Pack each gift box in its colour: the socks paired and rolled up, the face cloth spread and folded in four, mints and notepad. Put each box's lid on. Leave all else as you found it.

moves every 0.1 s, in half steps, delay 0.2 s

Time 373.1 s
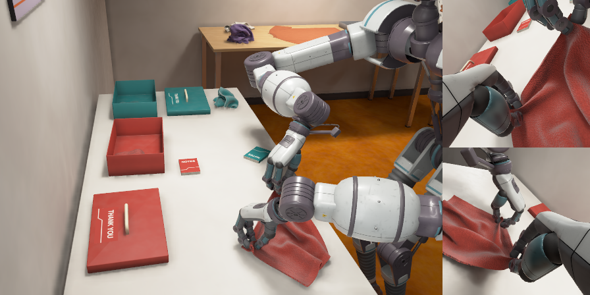C528 R550667511497600498421496438000t523550652i530571654m506568653e543617640 L530690470498600502575503434004t523450650i530427653m506426652e658627427

Li499508498
Lt500491497m500503500
Li499510497
Lt500490496m501504499
Li500510497
Lt501489496
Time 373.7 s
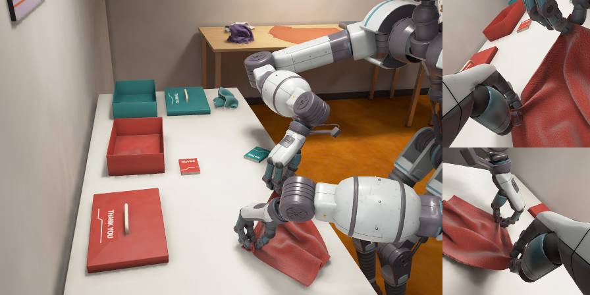C528 R550667511497600498421496438000t523550652i530571654m506568653e543617640 L530690470498600502575503434002t523450651i529427654m506427653e659627427

hold
Lm500504499
L500500500
R500496502500498500500 L502492502500498500500
R498494502 L502484502i500510497
R498492502500496500500 L502478502500496498500
R500494502 L504478502
R500494502500498500500 L504478502500498500500t500488496
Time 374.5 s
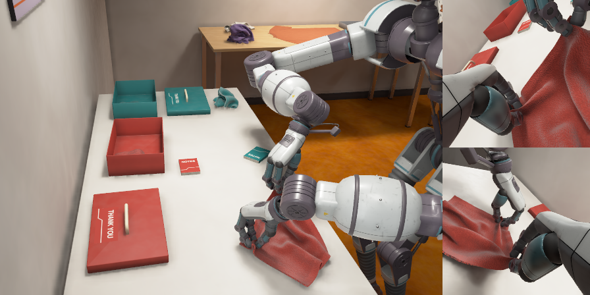C528 R550667511497600498422496438000t523550652i530571654m506568653e543617641 L531688470498600502576503435002t523450651i530427654m506428653e659626427

R499492506500496500500 L504476504500496500500
R497484512502492498500 L509466505500490498500m500504499
R495478516502490498500 L513458509498488498500t500487496i499510497
R498474518500490498500 L513454511498488498500i499511496
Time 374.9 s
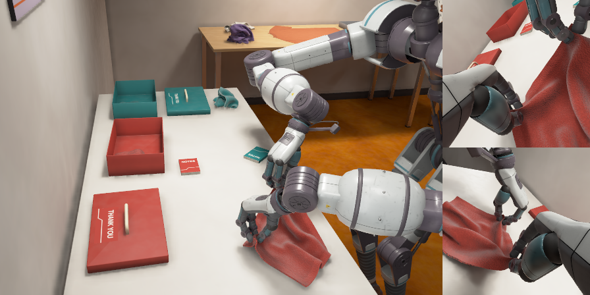C528 R550665511497600498424496435000t523550652i530571654m506568653e543616642 L532683471498600502578502437002t523450651i530428654m506428653e660624425

R498476520500490500500 L513454511500486500500m500504498e513476487
R496476520502490500500 L513454509500486500500t501486495i500512496m500505498
R496476518502490498500 L513454509500486498500
R496476518500490498500e498474526 L513456509500486498500
